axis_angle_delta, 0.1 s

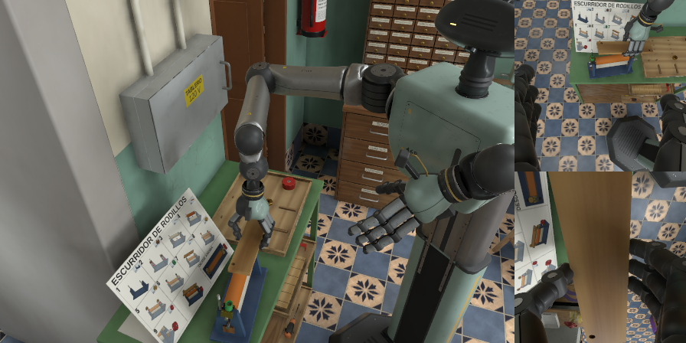R 496 -258 278, 15 10 -98, -71 70 -3, 54, tips 0 -37 145, 23 35 147, 0 35 147, -23 35 146. L 416 88 621, 40 -61 -68, -85 -53 -2, 126, tips 0 76 145, 23 -74 147, 0 -74 147, -23 -74 147. Base. Camera 890 467 1195, -39 -67 -63, -85 53 -3

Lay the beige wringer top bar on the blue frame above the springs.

right position: 2.0 2.9 -2.8; rotation: -0.50 0.86 0.06 9.0; gripper: 3.9; thumb: 0.0 2.8 -0.8; index: 0.0 -1.6 -0.3; middle: 0.0 -1.6 -0.3; ring: 0.0 -1.6 -0.3
left position: -0.1 0.1 0.0; rotation: -0.67 -0.60 -0.43 0.2
base: 0.0 0.0 0.0
